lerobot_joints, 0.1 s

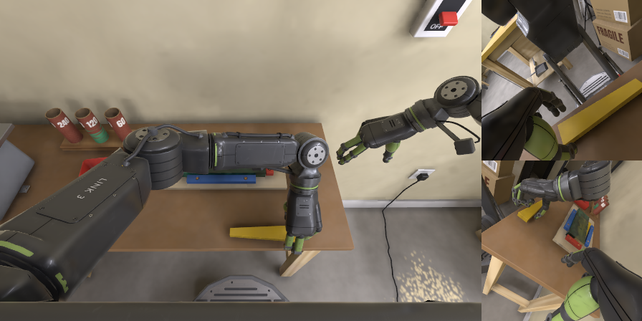R joints 81 67 -99 86 126 -64 -85, 441 -325 889, 1 0 -100, 1 100 0, 96, tips 15 -12 123, 23 106 124, 6 106 125, -10 41 66, -21 39 60. L joints 65 -10 -96 70 104 -88 -103, 275 -121 816, 0 0 -100, 100 -3 0, 54, tips 15 -12 124, 23 -82 125, 6 -81 125, -10 -40 66, -22 -39 60. Torso joints 440. Base. Head 0 56. Camera 94 -3 1396, 56 0 -83, 0 -100 0
{"right_j1.pos": 81.3, "right_j2.pos": 66.8, "right_j3.pos": -98.9, "right_j4.pos": 86.0, "right_j5.pos": 126.2, "right_j6.pos": -63.6, "right_j7.pos": -84.7, "right_grip.pos": 100, "right_thumb_x.pos": 15.3, "right_thumb_y.pos": -12.1, "right_thumb_z.pos": 123.1, "right_index_x.pos": 23.3, "right_index_y.pos": 105.6, "right_index_z.pos": 124.3, "right_middle_x.pos": 6.5, "right_middle_y.pos": 106.4, "right_middle_z.pos": 125.4, "right_ring_x.pos": -9.9, "right_ring_y.pos": 40.7, "right_ring_z.pos": 65.6, "right_little_x.pos": -21.4, "right_little_y.pos": 38.6, "right_little_z.pos": 59.8, "left_j1.pos": 65.5, "left_j2.pos": -9.7, "left_j3.pos": -95.8, "left_j4.pos": 69.6, "left_j5.pos": 103.9, "left_j6.pos": -87.8, "left_j7.pos": -103.3, "left_grip.pos": 56, "left_thumb_x.pos": 15.2, "left_thumb_y.pos": -12.4, "left_thumb_z.pos": 124.0, "left_index_x.pos": 23.1, "left_index_y.pos": -81.6, "left_index_z.pos": 125.5, "left_middle_x.pos": 5.9, "left_middle_y.pos": -81.3, "left_middle_z.pos": 125.0, "left_ring_x.pos": -9.9, "left_ring_y.pos": -39.8, "left_ring_z.pos": 65.6, "left_little_x.pos": -21.6, "left_little_y.pos": -39.1, "left_little_z.pos": 59.8, "t1.pos": 439.6, "forward.pos": 0.0, "left.pos": 0.0, "turn_left.pos": 0.0, "pan.pos": 0.0, "tilt.pos": 55.9}

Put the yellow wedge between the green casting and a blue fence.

{"right_j1.pos": 81.3, "right_j2.pos": 66.8, "right_j3.pos": -98.9, "right_j4.pos": 86.0, "right_j5.pos": 126.3, "right_j6.pos": -63.6, "right_j7.pos": -84.7, "right_grip.pos": 100, "right_thumb_x.pos": 15.3, "right_thumb_y.pos": -12.1, "right_thumb_z.pos": 123.3, "right_index_x.pos": 23.3, "right_index_y.pos": 105.6, "right_index_z.pos": 124.4, "right_middle_x.pos": 6.4, "right_middle_y.pos": 106.9, "right_middle_z.pos": 125.3, "right_ring_x.pos": -9.9, "right_ring_y.pos": 40.7, "right_ring_z.pos": 65.6, "right_little_x.pos": -21.0, "right_little_y.pos": 39.1, "right_little_z.pos": 59.5, "left_j1.pos": 62.5, "left_j2.pos": -9.1, "left_j3.pos": -94.4, "left_j4.pos": 68.5, "left_j5.pos": 100.7, "left_j6.pos": -88.6, "left_j7.pos": -104.1, "left_grip.pos": 57, "left_thumb_x.pos": 15.3, "left_thumb_y.pos": -12.1, "left_thumb_z.pos": 123.8, "left_index_x.pos": 23.2, "left_index_y.pos": -81.9, "left_index_z.pos": 125.4, "left_middle_x.pos": 5.8, "left_middle_y.pos": -81.3, "left_middle_z.pos": 125.0, "left_ring_x.pos": -9.9, "left_ring_y.pos": -39.9, "left_ring_z.pos": 65.7, "left_little_x.pos": -21.5, "left_little_y.pos": -39.1, "left_little_z.pos": 59.8, "t1.pos": 439.7, "forward.pos": 0.0, "left.pos": 0.0, "turn_left.pos": 0.0, "pan.pos": 0.1, "tilt.pos": 55.9}
